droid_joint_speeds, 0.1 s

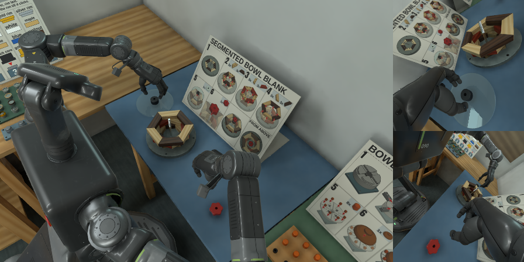R joints 102 71 -77 124 125 -75 -39, 330 -194 136, 0 0 -100, -7 100 0, 21, tips 15 22 125, 15 72 125, 7 44 74, -10 40 66, -22 39 59. L joints 116 78 -108 118 102 -53 -14, 428 277 59, 0 1 -100, -64 77 1, 48, tips 15 -15 125, 23 -78 126, 6 -78 125, -10 -40 66, -21 -39 59. Torso joints 214. Base. Camera 59 -530 931, 36 50 -79, 80 -59 -1

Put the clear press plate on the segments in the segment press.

[0.00, 0.00, 0.00, 0.00, 0.00, 0.00, 0.00, 0.78, 0.000, 0.000, 0.000, 0.000, 0.000, 0.000, 0.000, 0.000, 0.000, 0.000, 0.000, 0.000, 0.000, 0.000, 0.000, -0.07, 0.00, -0.02, 0.00, -0.05, 0.07, -0.01, 0.50, 0.000, 0.000, 0.000, 0.000, 0.000, 0.000, 0.000, 0.000, 0.000, 0.000, 0.000, 0.000, 0.000, 0.000, 0.000, 0.000, 0.000, 0.000, 0.00]
